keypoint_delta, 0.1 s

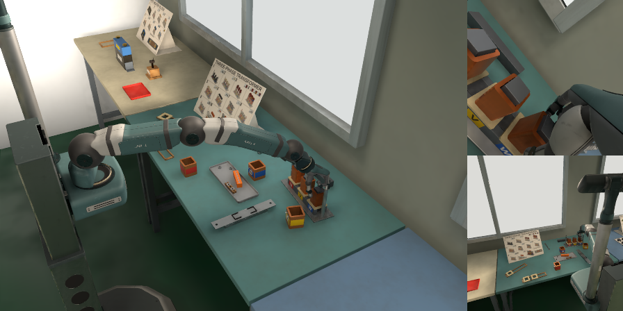R 315 1051 1211, 8 98 -20, 92 0 39, 34, tips 15 13 124, 15 80 125, 6 44 73. Base. Camera 1994, 0 59 81, 100 1 0

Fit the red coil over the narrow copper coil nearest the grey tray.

R500495500504499502496499498t500500500i500500500m500500501 B500500500
